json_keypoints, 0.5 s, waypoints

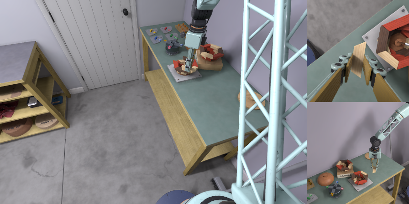R 856 52 185, -3 0 -100, 93 -37 -2, 29. Base. Camera 55 216 795, 62 6 -78, 9 -100 0
{"arm": {"points": [859.1, 52.2, 304.7, 833.3, 61.0, 185.3, 878.4, 43.1, 184.1]}, "base": [0.0, 0.0, 0.000]}

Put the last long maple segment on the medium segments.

{"arm": {"points": [996.6, 79.9, 302.1, 976.7, 74.7, 182.2, 1015.2, 85.1, 182.0]}, "base": [0.0, 0.1, 0.000]}
